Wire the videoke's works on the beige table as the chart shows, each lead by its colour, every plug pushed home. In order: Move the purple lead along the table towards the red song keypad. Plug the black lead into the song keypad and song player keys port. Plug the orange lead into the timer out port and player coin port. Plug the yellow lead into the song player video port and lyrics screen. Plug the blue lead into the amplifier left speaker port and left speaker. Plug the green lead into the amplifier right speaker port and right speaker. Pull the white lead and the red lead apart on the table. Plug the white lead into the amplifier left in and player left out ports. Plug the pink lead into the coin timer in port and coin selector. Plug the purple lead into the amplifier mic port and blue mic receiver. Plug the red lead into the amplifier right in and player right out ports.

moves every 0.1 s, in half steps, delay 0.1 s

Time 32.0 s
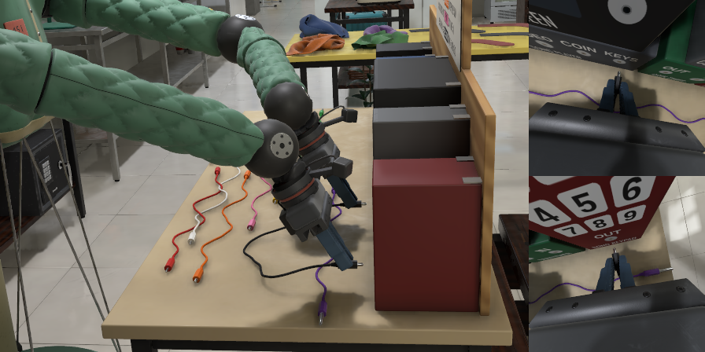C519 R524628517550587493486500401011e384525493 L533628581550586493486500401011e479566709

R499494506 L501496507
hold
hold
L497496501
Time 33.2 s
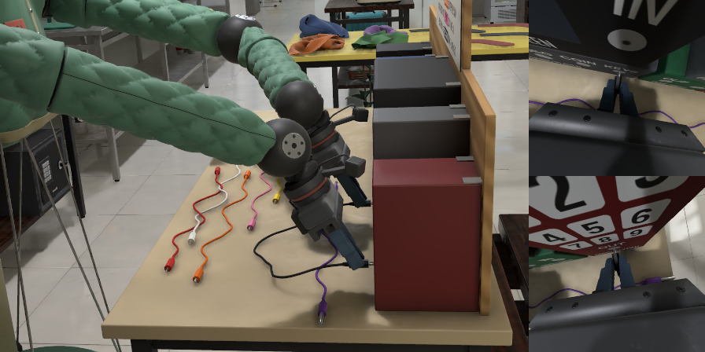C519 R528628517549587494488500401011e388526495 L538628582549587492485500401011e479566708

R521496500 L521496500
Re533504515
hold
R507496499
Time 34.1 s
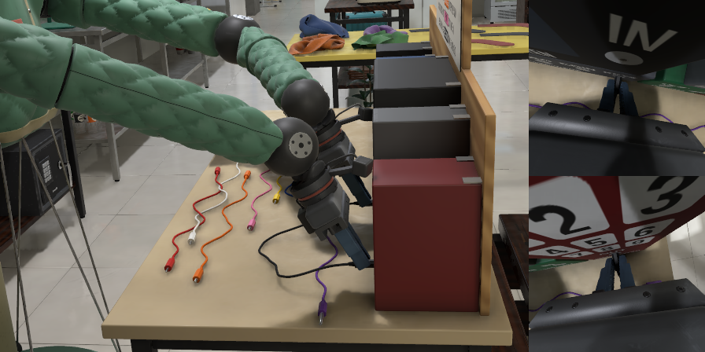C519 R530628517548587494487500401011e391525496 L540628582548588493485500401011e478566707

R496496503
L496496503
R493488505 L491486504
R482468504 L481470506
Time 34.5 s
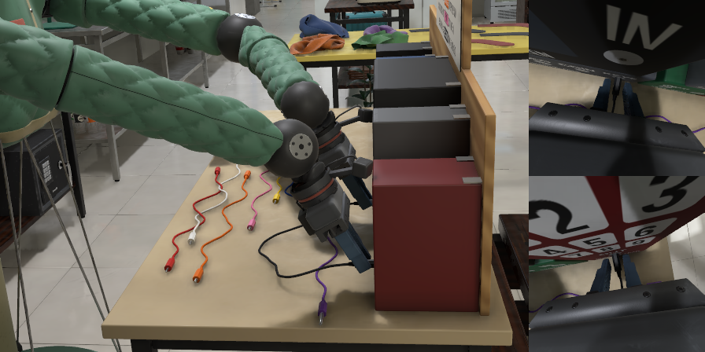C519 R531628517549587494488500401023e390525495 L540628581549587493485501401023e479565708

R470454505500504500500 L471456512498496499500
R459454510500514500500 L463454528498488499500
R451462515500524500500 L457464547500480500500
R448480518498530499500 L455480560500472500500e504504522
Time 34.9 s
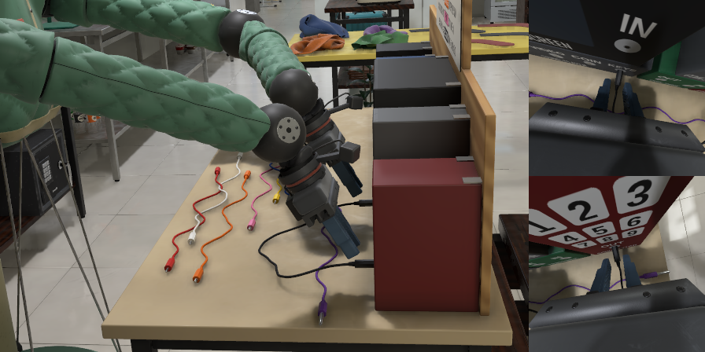C519 R525621517549587492483500401023e384523493 L535621584550587494488500401023e480563712

R449490519500536500500 L456492570500466500500e503508524
R447498519500538500500 L457496572500464500500
R447496519500540500500 L456496574502462501500
R445496518500540500500e505500503 L453498572502462501500
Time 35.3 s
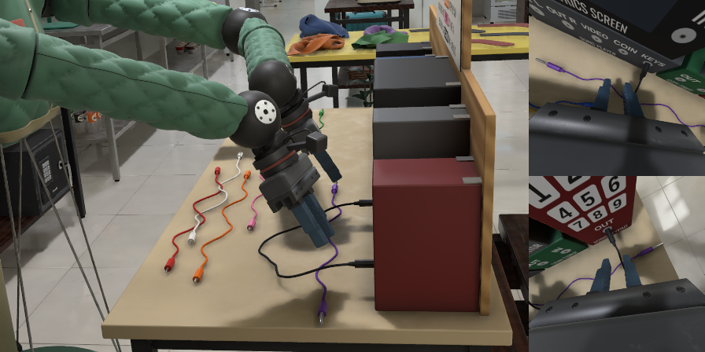C519 R515619521546587480460500408023e379522491 L526619597550586505510499401023e481563720

R446496517500538500500 L453498572500464500500e498520526
R448496518499538502500e510502503 L452498574500464500500
R447496519499540502500e514508503 L454494575500464500500
R442500519499540502500e513512505 L449502575501462503500e497514528
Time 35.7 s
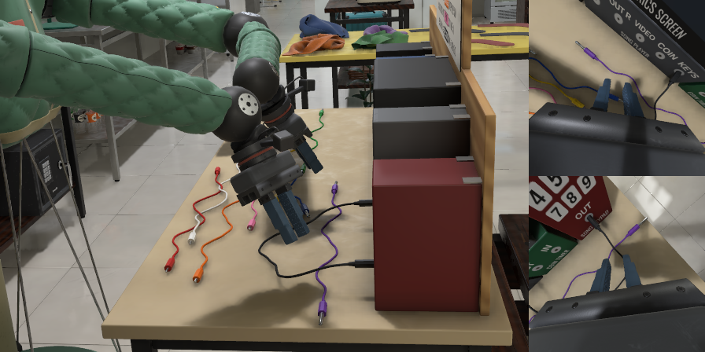C519 R504618524539586469437501423023e377522490 L517618612548586517535499406023e482567729

R445496518500540500500e513502505 L452498574502462501500e506484528
R445498518500540500500 L449500575502462501500e513462527
R447496519500538500500 L452496574502464501500e514446530
R444496520499538502500 L452498574499462502500e512444529
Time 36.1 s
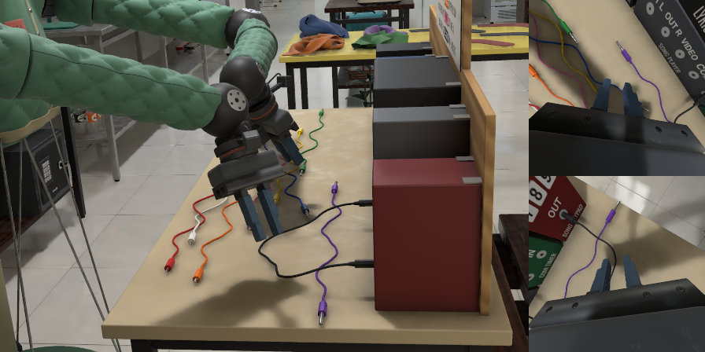C519 R493619528528587459417501444023e377523490 L507619626541586529557499418023e482564737

R442498519499540502500 L451500576500462500500e511440526
R444500520500540500500 L451500571502464501500e509440525
R444506520500540500500 L450504573501462503500e507444526
R442508519500538500500 L447508574501462503500e505446525
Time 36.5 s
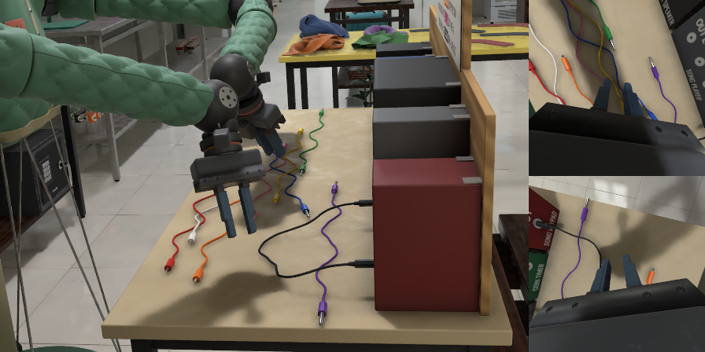C519 R482619532516587453405500469023e377523490 L498619641533586538576499435023e485551745

R444510520500538500500 L449512575499462502500e502456530
R442514519500540500500 L447514574500462500500e500464530
R445514518499538502500 L452516570499464502500e498472529
R456512515499530502500 L460514554501472503500e496508529
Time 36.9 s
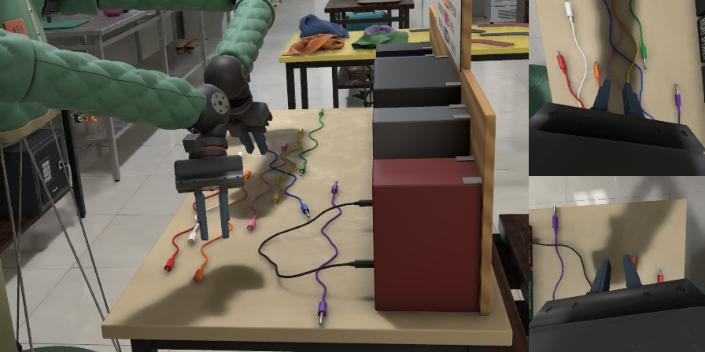C519 R470622535502587450400501496023e378525490 L487622656522587545591499458023e485541753

R467510512502522501500 L470512540501480503500e488570539
R480506508500512500500 L480508525500488500500e485592528
R488502505500506500500 L490504515500494500500e487574520
L496498507e494536503
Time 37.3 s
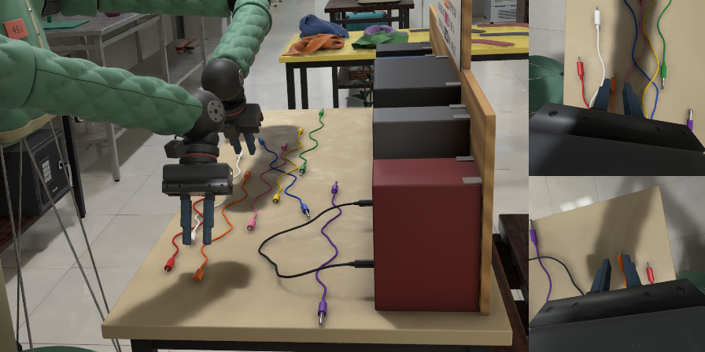C519 R463625537494587451401500513023e378527490 L481625664514587548596500472023e483549761

hold
hold
hold
hold
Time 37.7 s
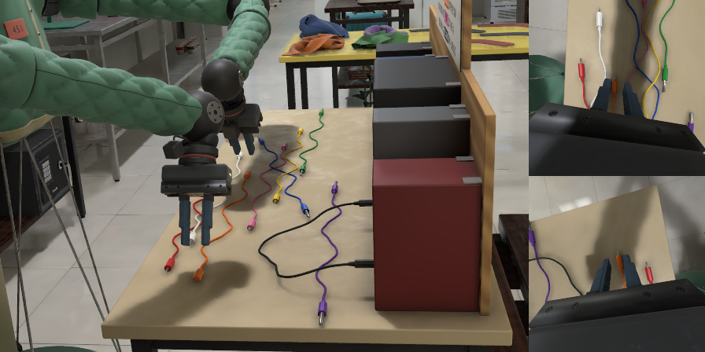C519 R463625538493587451401500514023e378527490 L481625665514587548596500472023e483553762

hold
L499498502
L499500502
R499498502
L497498501
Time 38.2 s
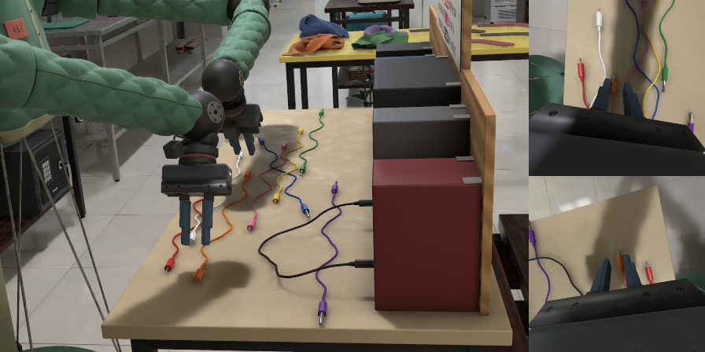C519 R463625538493587451401500514023e378527490 L481625665514587548596500472023e482554762

hold
R498496504
R498508504 L499510502500498500500
R496524503 L501526503
R497544501 L501546503
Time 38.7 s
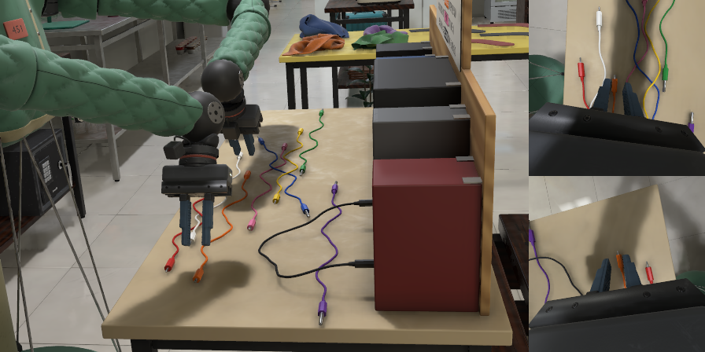C519 R463626538493587451401500514023e378527491 L481626665513587548596500473023e482554762

R497558501 L499560502
R497552501 L496554503
R496534503 L496534503
R498510504 L499512502
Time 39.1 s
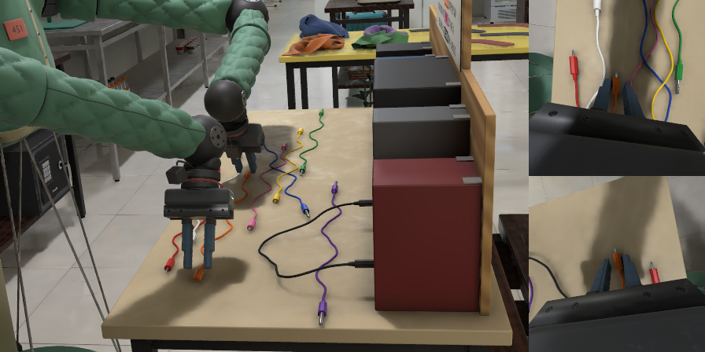C519 R463637538493587451401500514023e381531492 L481637665513586549596501473023e481561761

Le502500492
hold
R497498501500500500477 L497498501500500500477
hold
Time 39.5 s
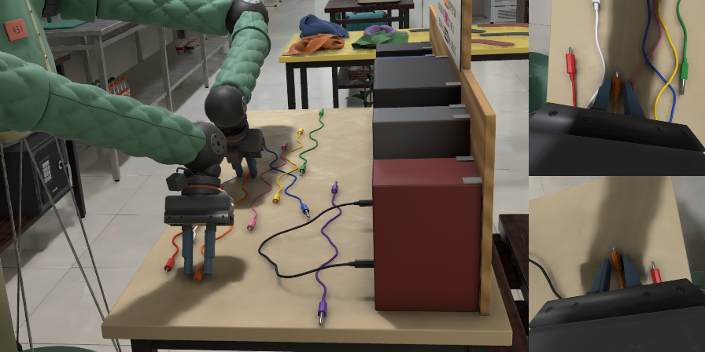C519 R463639538493587451401500514023e382532492 L481639665513587548596500473023e481561761

hold
R499496502
hold
hold
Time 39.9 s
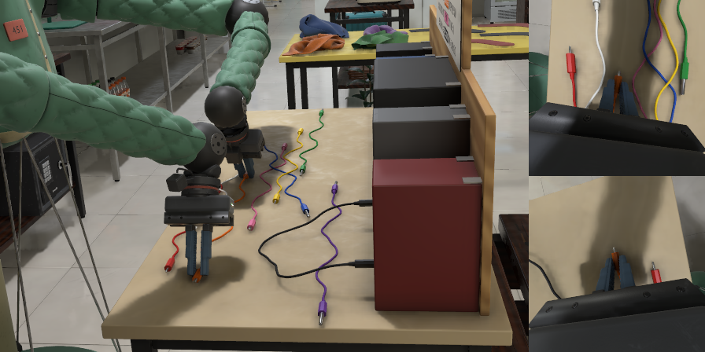C519 R463639538493587451401500514011e382532492 L481639665513586548596500473011e481561761

hold
R498472504500498500500e507488504 L497472501498502499500e499504493
R499444506500494500500 L499446497498506499500e512448490
R505418512500486500500 L501420489500512500500e521402477
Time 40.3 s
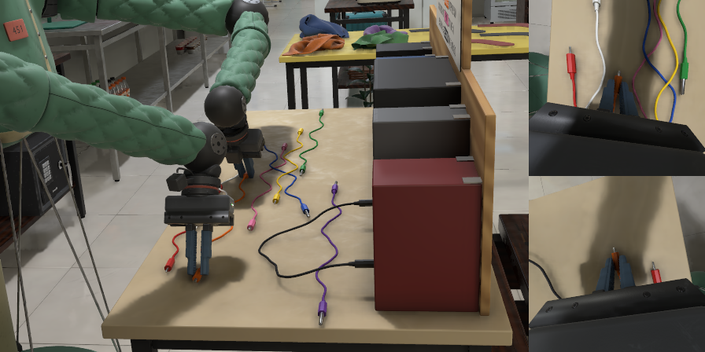C519 R463638538493587451401500513011e381531492 L481638665513587548596500473011e481561761

R509412516500480500500 L504410480500518500500e523370460
R517418520500472500500 L511418467500526500500e516394457
R525428525498464499500 L518426457500532500500e510426460
R532434530497460501500 L521436452500536500500e506454463
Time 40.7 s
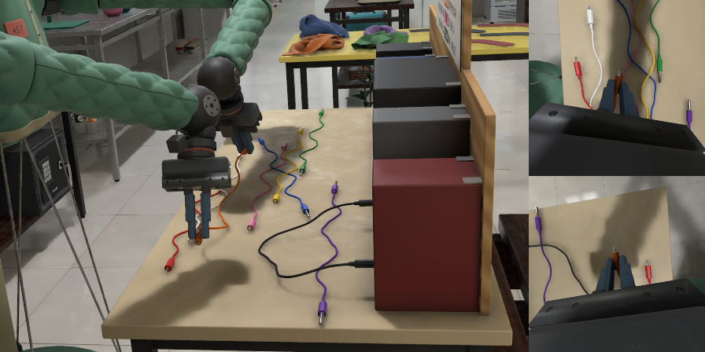C519 R465621540501587451400500499011e377525490 L482621661520587546592499461011e485538756

R533436531499460502500 L523438453500538500500e504460463
R532442530500460500500 L521444452500538500500e503462461
R532446528501460498500 L523446449500536500500
R535454528500460500500 L524454447498536499500
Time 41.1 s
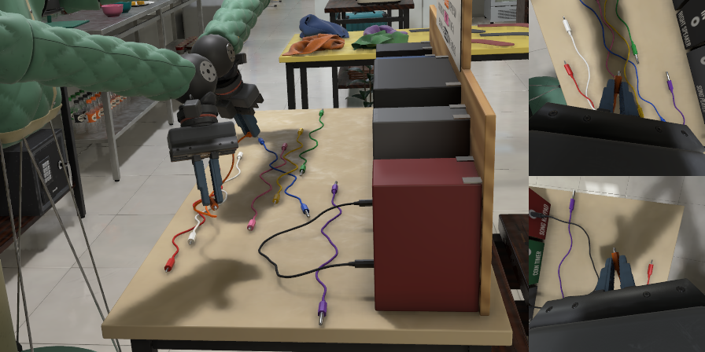C519 R472609546514587452404500471011e377520491 L487609650531587539578500438011e486528749

R539458529500460500500 L529460445498536499500
R543466530500460500500 L533468447500536500500
R546474529500460500500 L535474446500538500500e500482466
R550480529501458498500 L537480443498538499500e499484463
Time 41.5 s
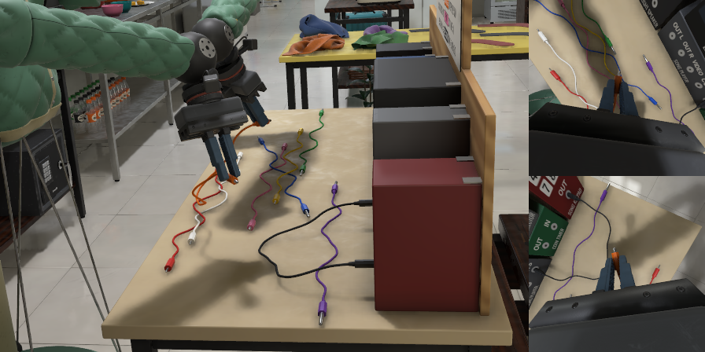C519 R480601552527587458416500445011e378517491 L493601639540587530560500420011e486522744

R550484529501460498500 L539486444498538499500e500492470
R552488530499460497500 L541490440498538499500e500500466
R555492529498458499500 L543490439498538499500e502518471
R555496529500458500500 L543494439498538499500e502530474
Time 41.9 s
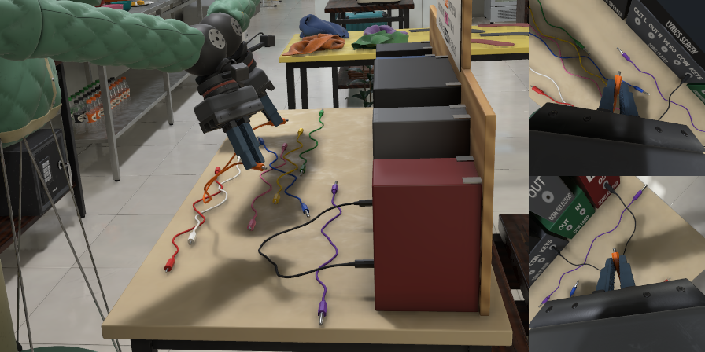C519 R491598557538587468436500424011e381516492 L501599626546587518536500407011e486518738

R555496529500460500500 L542498441500538500500e502524471
R555500529501462498500 L543502444500536500500
R554508522501464498500 L544510446498532499500
R553524515500470500500e541504517 L549524451498528499500
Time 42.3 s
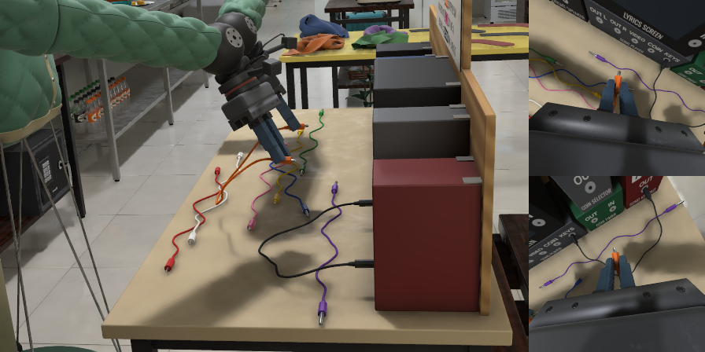C519 R505599563546587481463500407011e387515495 L512599612550587505508501400011e486522732

R558540510500474500500e551508523 L551540455498524499500
R561558500500480500500e555520524 L554558463498518499500
R562572494500486500500e557532525 L557576469498514499500
R560584489501488498500e563536531 L560586473498510499500
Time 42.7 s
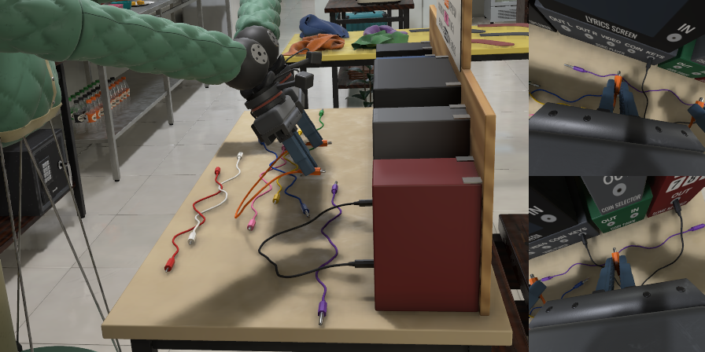C519 R517609564548587490479500402011e396518499 L523609603550587497493500400011e486529726

R558582488501490498500e562538533 L558584476498508499500
R544568489 L545570483498506499500e494558460
R531548494498496499500 L531552489
R517522498 L517522493498502499500
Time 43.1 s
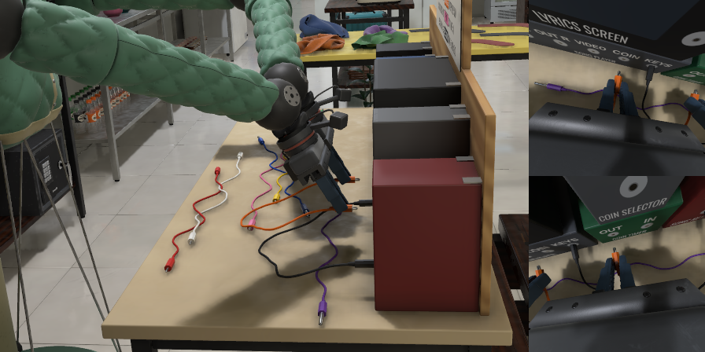C519 R528625561549587493485500401011e405522503 L534625598550587493487500401011e485538721

R507512499 L507514499
L502502501
hold
hold
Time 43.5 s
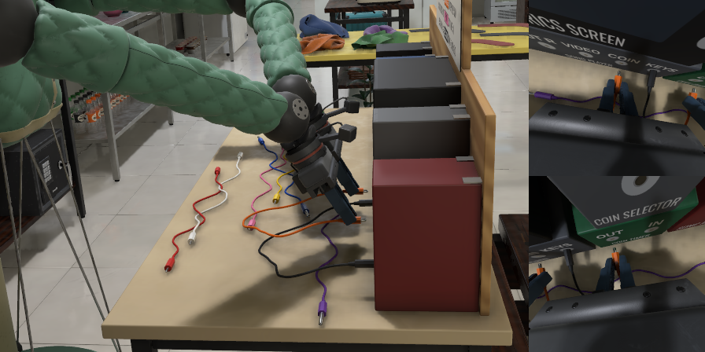C519 R530628561550587493486500401011e406523504 L536628597550586493486500401011e485540720

hold
R507498499502498501500 L504496500
R516498499 L512496499502502501500
R519498499 L516496499
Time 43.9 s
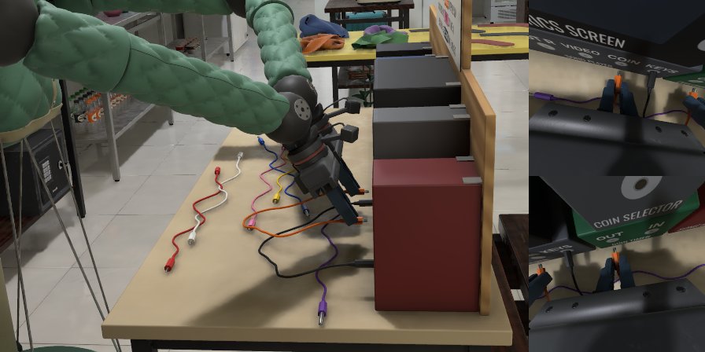C519 R531628560549587494487500401011e406524504 L537628597550587493486500401011e485540720

R517496502 L516496499
R516496499 L516496499
R516496499 L514496499
R519496499 L518498500
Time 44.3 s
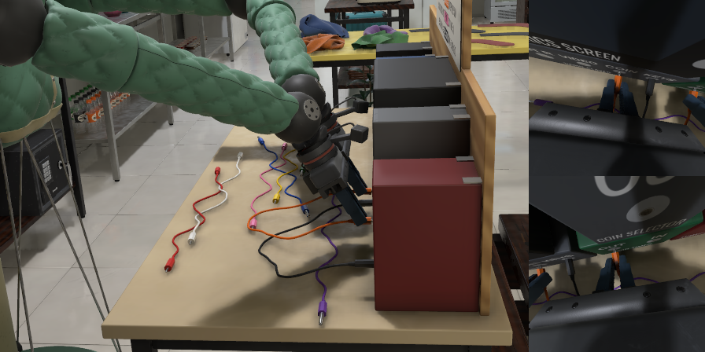C519 R535628560549587494487500401011e409524506 L540628596549587493486501401011e485541718

R521496500 L521498500
R519496499 Le497510480
hold
L509498500
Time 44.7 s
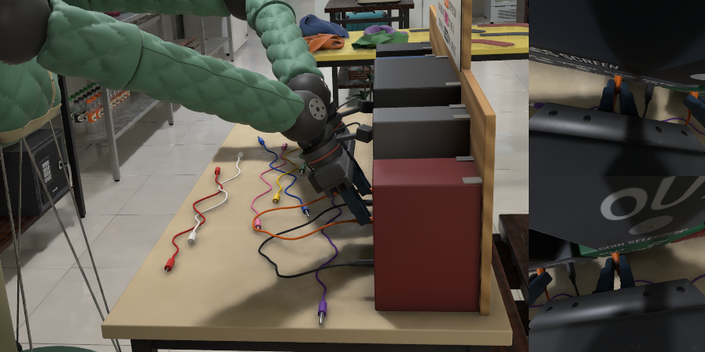C519 R536628560547588494487501401011e410524507 L542628596548587494486501401011e484541717

hold
hold
R504498500 L504498502
R499498502498500495512 L499498502497500496512
L497498501
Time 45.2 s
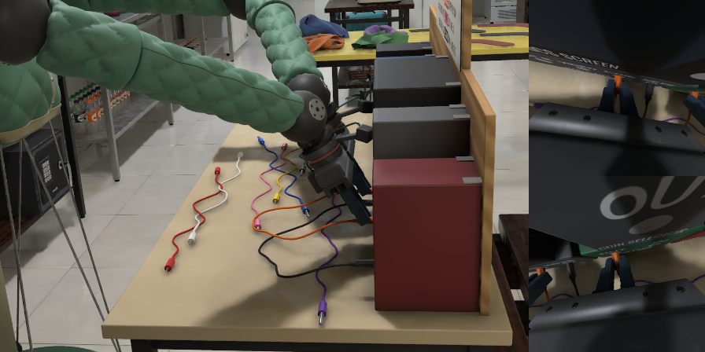C519 R536628560548588494487501401011e410524507 L542628596549587494486501401011e484541717

R499496502
hold
R492490503 L494492503
R484474505 L484474505
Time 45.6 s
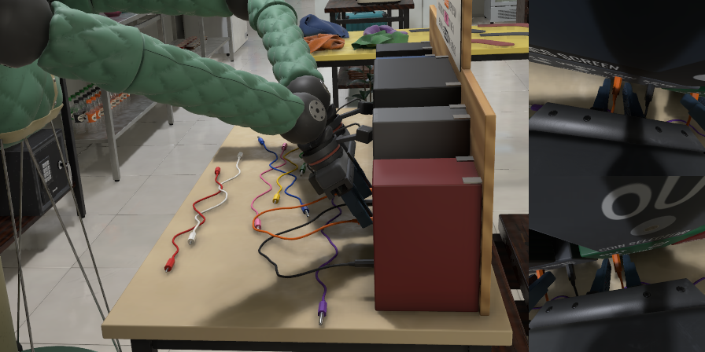C519 R537628560549587494487500401023e410524506 L542628596549587493486500401023e485541718

R473458508500502500500 L476458512500498500500
R464452517500508500500 L470452536500492500500e504480518
R460460529500518500500 L465460565500484500500e505478541
R460476542500526500500 L467476593500476500500e506486557
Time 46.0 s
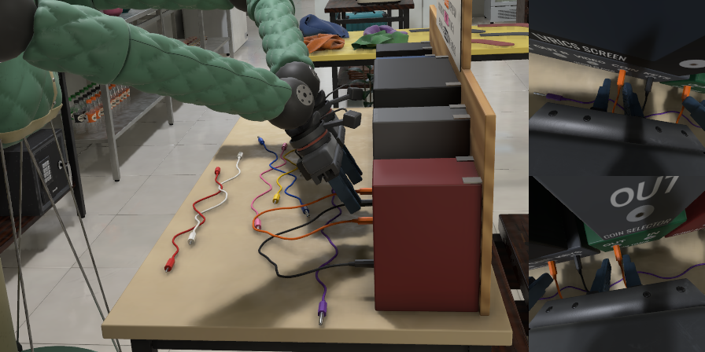C519 R531621562549587492483500401023e406522504 L537621601550586495489500401023e485537722

R460490549500530500500 L468490608500470500500e504500565
R460498549500532500500 L471498616502468501500e502504569
R463496548500534500500 L473498615501466503500e499502570
R464496547499536502500 L475498616502466501500e499502570
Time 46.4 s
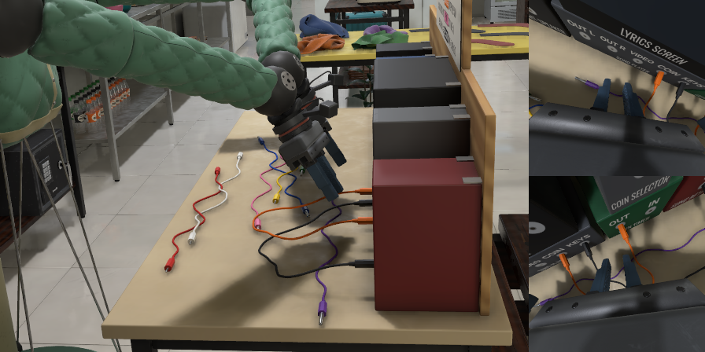C519 R524619571547587482463501407023e408521506 L531619622550586505509500400023e486533737

R465494549500536500500e533512520 L476496618500466500500e497502571
R468502548499534502500e548516534 L478502619500466500500e497510571
R476492546498534499500e552502539 L486494617500466500500e494504571
R478498550497534501500e557504546 L486500621502466501500e487510572
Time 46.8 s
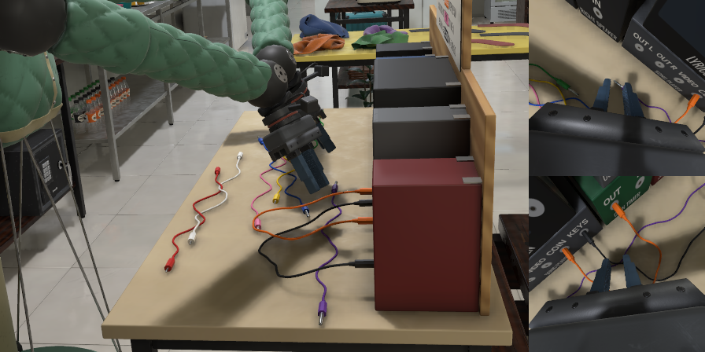C519 R517619580540587471441501420023e414522510 L527619645548586516533499406023e486531754

R479498548500534500500 L488498618502466501500e487510568
R481496549500536500500 L489498619502464501500e484506573
R479496548500536500500 L490496617500464500500e481506574
R477498547499534502500 L488498618500466500500e481508571
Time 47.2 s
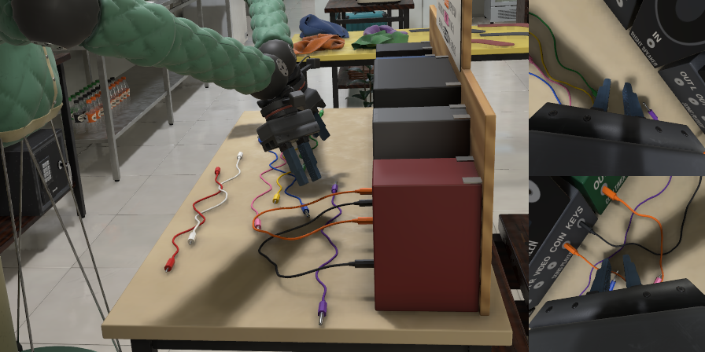C519 R514619590532586461423501437023e423521518 L525619669542587527554500416023e482531771

R479496548500534500500 L488498618502466501500e475508577
R480496551500536500500 L488496618502466501500e474510570
R479500548500536500500 L488498613500466500500e472508571
R478498550500536500500 L488500618500466500500e467508575
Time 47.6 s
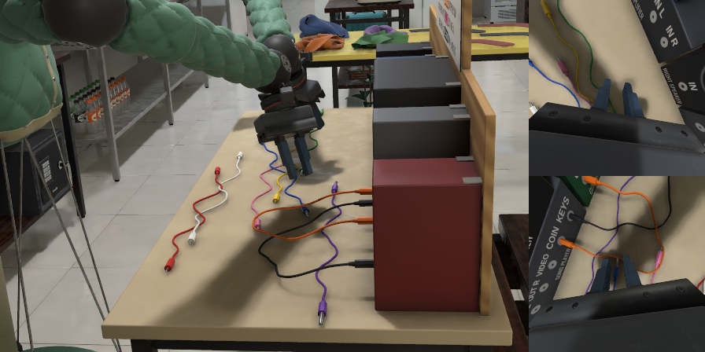C519 R509619600521587455409500458023e432523525 L523619693534587537573500432023e477531788

R477498547500534500500 L487500615500466500500e466512568
R476502546499534502500 L486502612502466501500
R475506548500534500500 L484504611500468500500
R473512547500534500500 L481512612500468500500
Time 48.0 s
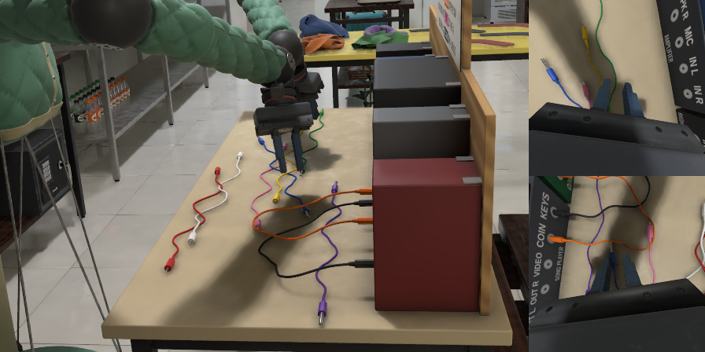C519 R505619609509586451402500482023e439526534 L521619717525587544587500451023e469532805

R472512544500532500500 L481512610500468500500
R473514542500532500500 L481512605502470501500e464500551
R472516540500532500500 L481514601502470501500
R477514531500524500500 L485510576502476501500
